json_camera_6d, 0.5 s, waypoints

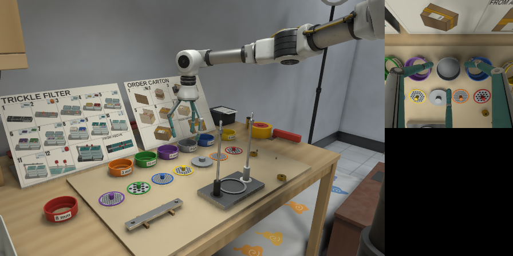R -19 25 1131, -2 94 33, 98 -5 20, 93, tips 0 -53 200, 46 26 199, -46 27 200. Base. Camera 1301, 2 -94 -33
{"arm": {"position": [-0.019, 0.025, 1.131], "rotation": [-0.204, -0.324, 0.924, 0.979, -0.052, 0.198], "gripper": 0.093, "thumb": [0.000, -0.053, 0.200], "index": [0.046, 0.026, 0.199], "middle": [-0.046, 0.027, 0.200]}, "base": [0.000, 0.000, 0.000]}

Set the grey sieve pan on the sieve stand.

{"arm": {"position": [-0.021, 0.055, 1.141], "rotation": [-0.203, -0.326, 0.923, 0.979, -0.051, 0.197], "gripper": 0.090, "thumb": [0.000, -0.050, 0.200], "index": [0.043, 0.025, 0.199], "middle": [-0.044, 0.026, 0.200]}, "base": [0.000, 0.000, 0.000]}
